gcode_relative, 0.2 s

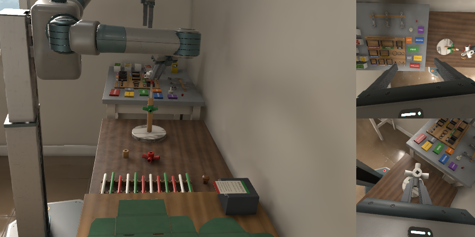R 501 111 344, -19 50 -85, 94 35 0, 18. L 534 491 551, 0 0 -100, 0 -100 0, 128. Base. Camera 82 -1501 803, 30 87 -38, 95 -30 8

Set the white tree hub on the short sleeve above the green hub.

T1 G91 G1 X-0.6 Y-0.4 Z-26.1 A0.0 B0.0 C0.0 S0.4
